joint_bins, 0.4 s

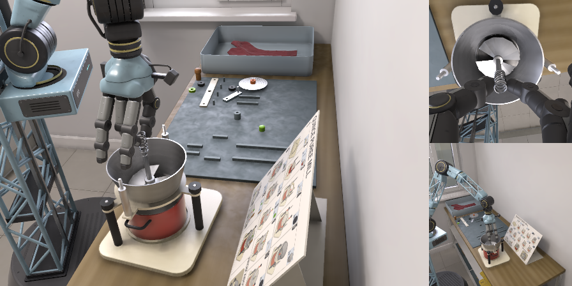R joints 1 29 -65 115 30 55 40, 392 -450 272, -2 -3 -100, -50 -86 4, 14, tips 0 -20 175, 30 100 175, 0 17 178, -30 95 176. Torso joints 485. Base. Camera 494 -1171 711, 6 83 -56, 99 -12 -7

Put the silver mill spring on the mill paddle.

130 130 131 130 130 125 126 1 128 128 128 128 128 128 128 128 128 128 128 128 128 128 128 128
